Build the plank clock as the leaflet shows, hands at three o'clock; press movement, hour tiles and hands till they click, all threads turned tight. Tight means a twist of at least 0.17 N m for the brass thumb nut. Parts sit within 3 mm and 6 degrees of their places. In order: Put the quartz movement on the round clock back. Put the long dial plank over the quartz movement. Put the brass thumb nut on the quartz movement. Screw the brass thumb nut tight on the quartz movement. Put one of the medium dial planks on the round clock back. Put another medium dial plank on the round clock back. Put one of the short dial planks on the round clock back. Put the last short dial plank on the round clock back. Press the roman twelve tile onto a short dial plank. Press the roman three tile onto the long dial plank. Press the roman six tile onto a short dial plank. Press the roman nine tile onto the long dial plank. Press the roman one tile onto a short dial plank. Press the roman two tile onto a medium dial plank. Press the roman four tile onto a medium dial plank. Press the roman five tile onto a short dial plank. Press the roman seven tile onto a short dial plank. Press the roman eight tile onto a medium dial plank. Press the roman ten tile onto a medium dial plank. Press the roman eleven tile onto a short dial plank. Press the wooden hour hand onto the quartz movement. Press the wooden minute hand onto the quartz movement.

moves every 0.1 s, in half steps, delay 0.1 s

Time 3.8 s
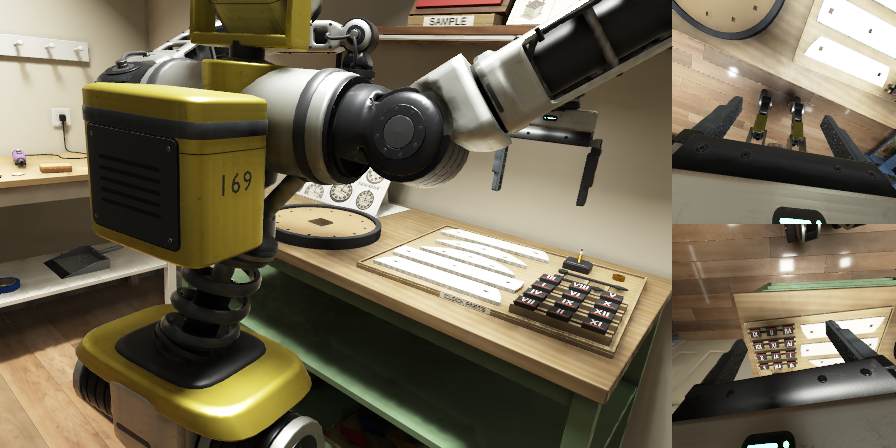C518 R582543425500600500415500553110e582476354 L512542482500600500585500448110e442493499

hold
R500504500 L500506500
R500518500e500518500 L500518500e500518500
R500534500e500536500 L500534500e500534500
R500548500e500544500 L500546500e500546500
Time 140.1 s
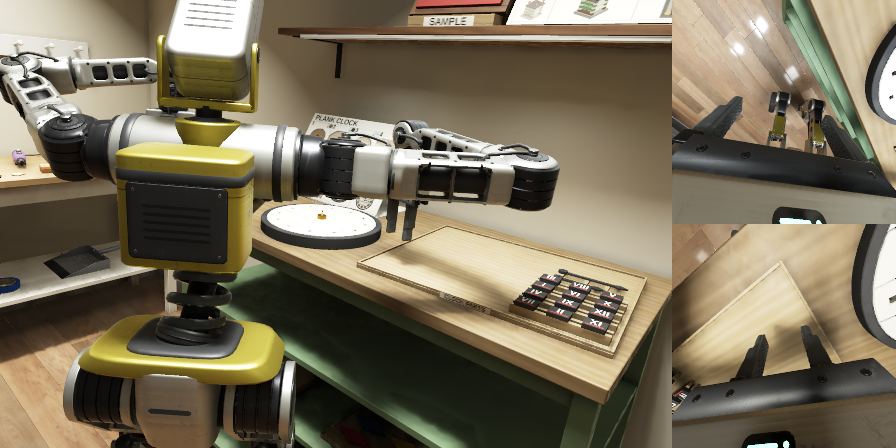C518 R546586496500600500457500590047e582539435 L413563525500600500600500500110e347520497

R544500474500538500500e488498449
R544500474500538500500e488504449
R544500474500538500500
R542500472500536500500
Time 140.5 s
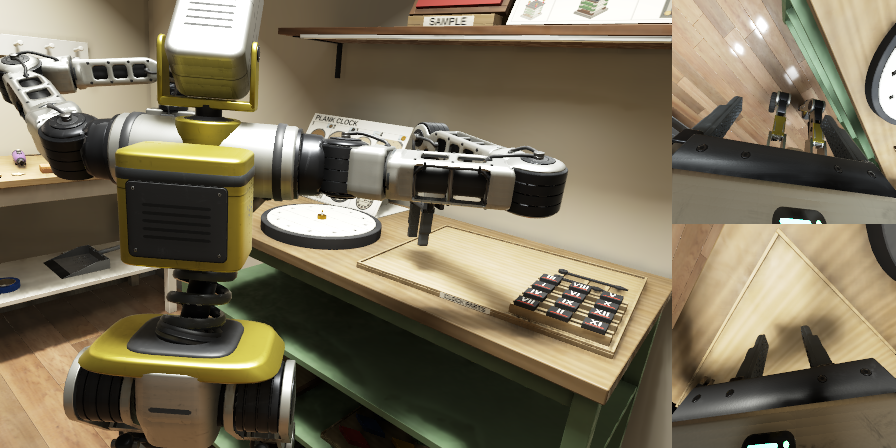C518 R555586491500600500484500599047e579539423 L413563525500600500600500500110e347519497

R540500471498536500500
R540500471498538500500
R540500471500538500500
R539500469500538500500
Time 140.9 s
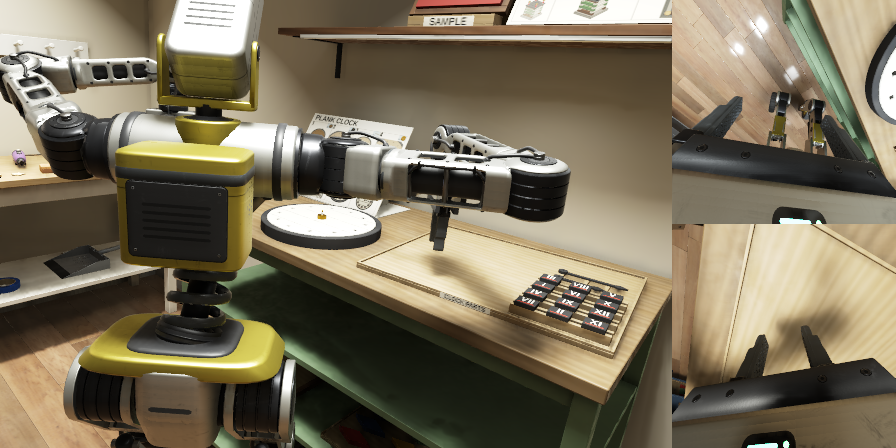C518 R564586485500600500512500599047e576538414 L413564525500600500600500500110e347519497

R539500469500538498500
R538500471500538498500
R538500471500538500500e482506468
R537500469500538500500
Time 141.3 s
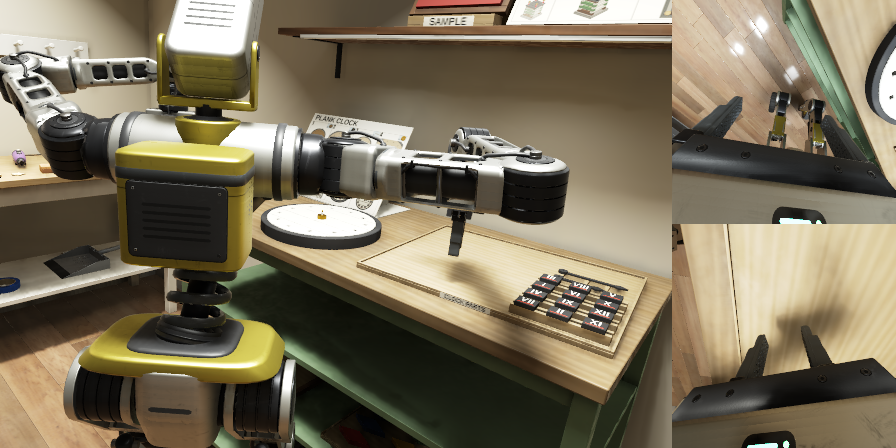C518 R572586478500600500540500592047e571538406 L413563525500600500600500500110e347519497

R537500469500538500500
R539500469500538500500
R539500469500538500500
R539500469498538500500
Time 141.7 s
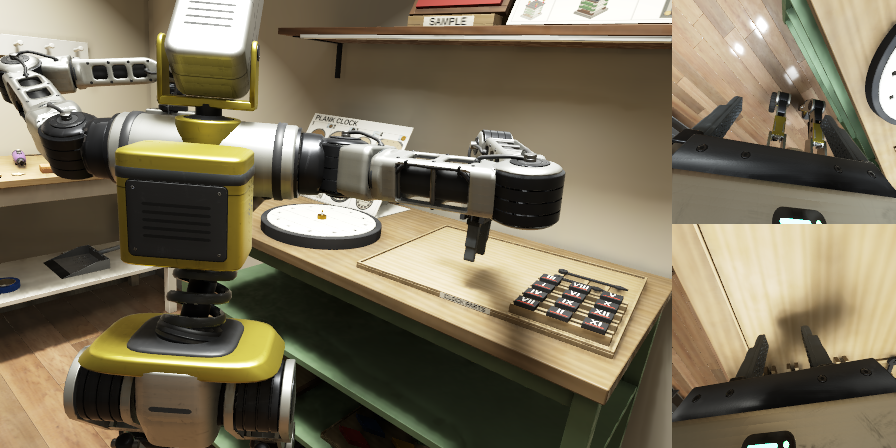C518 R582586471500600500567500574047e567537401 L413563525500600500600500500110e347519497

R536500470498538500500
R536500470500538498500e487502485
R539500469500538498500e488504487
R539498469500538500500e489504486
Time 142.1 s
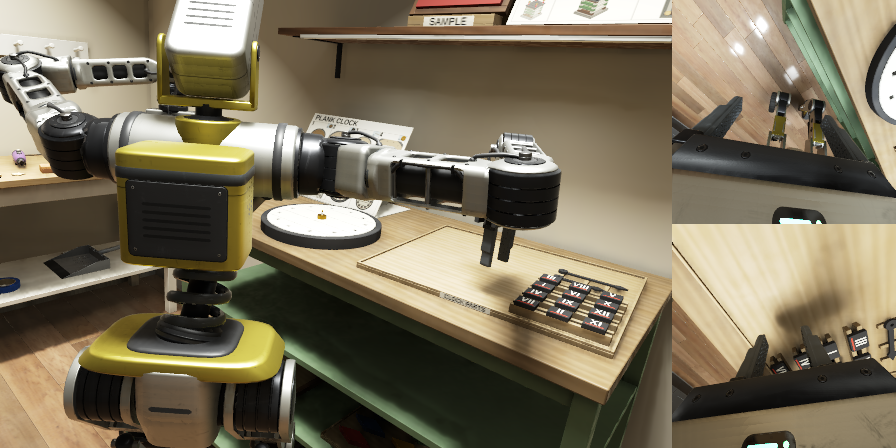C518 R590586464500600500585500552047e564537397 L413563525500600500600500500110e347519497

R539498469500536500500
R537500469500536500500
R537502469500538500500
R538500471500538500500
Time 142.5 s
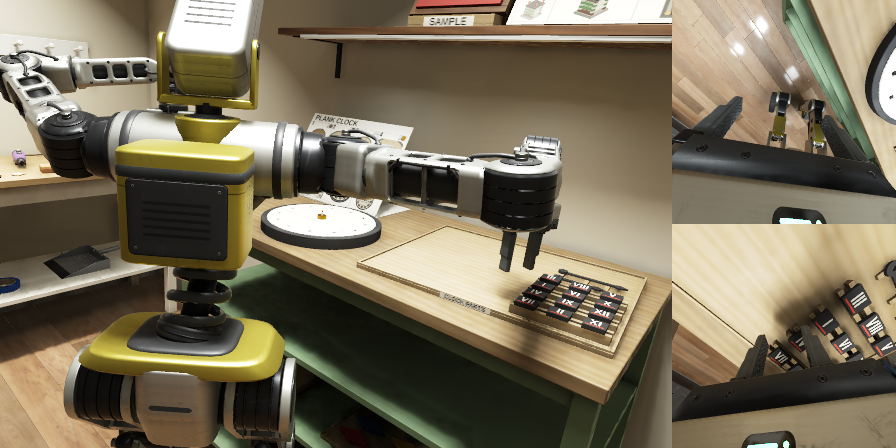C518 R598586457499600500596500527047e562536395 L413563525500600500600500500110e347519498

R539500469500538498500
R537500469500538498500
R537500469500538500500e496500497
R539500469500538500500e502502502
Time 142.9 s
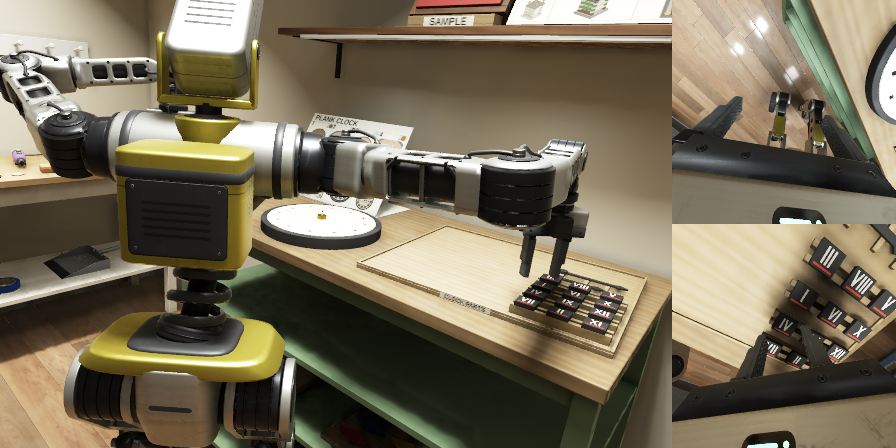C518 R605586452500600500600500502047e561535394 L413564525500600500600500500110e347519497

R538498471498538500500e500502500
R538498471498538500500
R537500469500538500500
R537500469500538500500
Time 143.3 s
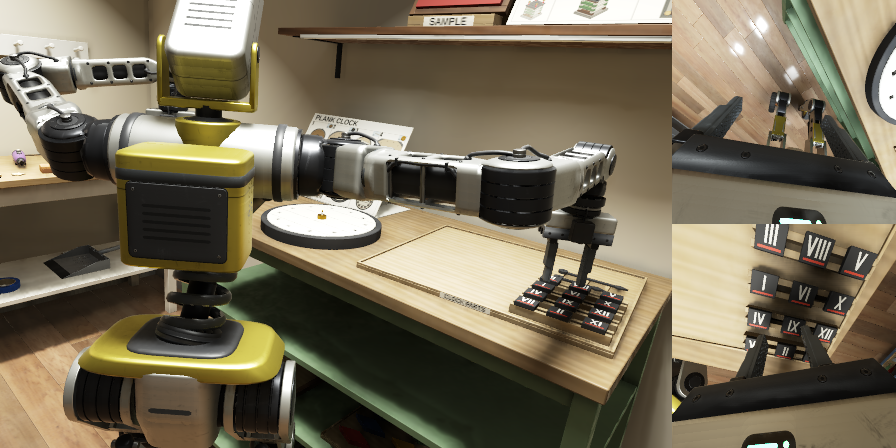C518 R613586445500600500596500473047e562535395 L413563525500600500600500500110e347519497

R537500469500538498500
R538500471500536498500
R536500470500534500500
R531502476500530500500e509506508
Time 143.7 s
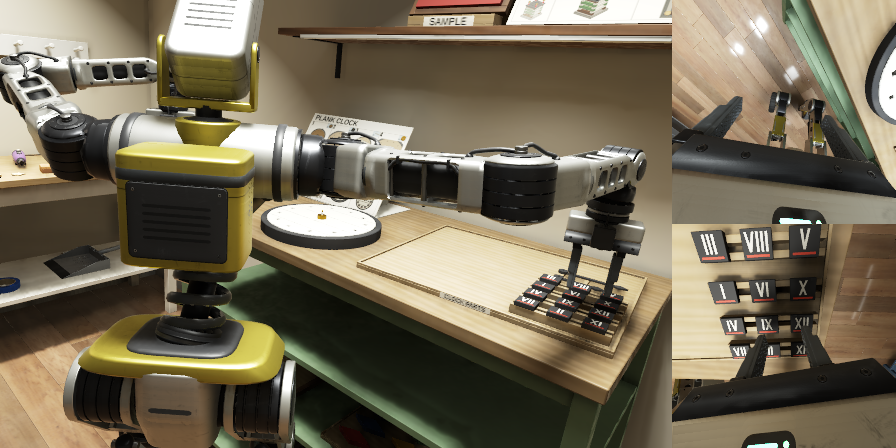C518 R621586438500600500585501448047e563534396 L413563525500600500600500500110e347519497

R524504482498524500500
R514510489498516500500
R507514493
R502510498500502498500
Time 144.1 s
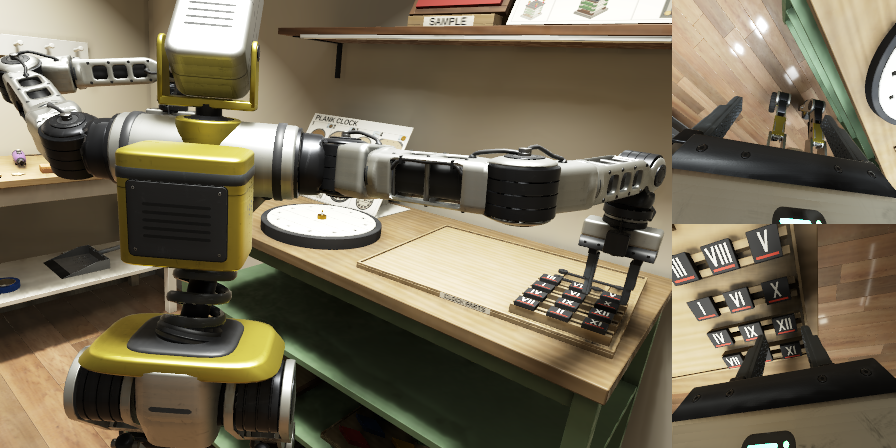C518 R625588436500600500578500438047e564536397 L413563525500600500600500500110e347519497

R500504500
hold
hold
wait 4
R502508500
